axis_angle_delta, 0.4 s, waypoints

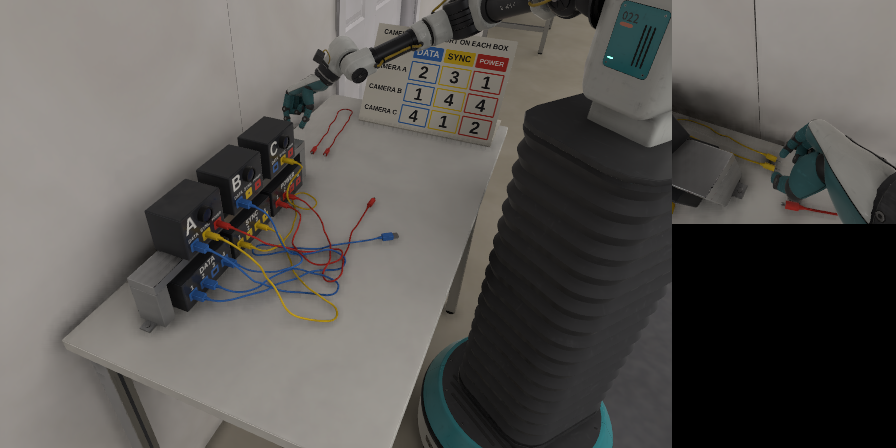R 412 -643 105, 34 30 -89, 58 -81 -5, 13, tips 15 28 124, 16 67 126, 6 44 74, -10 40 66, -21 39 60. Base. Camera 895 498 722, -37 -69 -62, -88 47 1

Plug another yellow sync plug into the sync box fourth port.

position: 1.7 1.1 -4.1; rotation: -0.39 -0.78 0.50 4.0; gripper: 1.2; thumb: 0.0 0.1 0.0; index: 0.0 0.1 0.1; middle: 0.0 0.0 0.0; ring: 0.0 0.0 0.0; little: 0.0 0.0 0.0
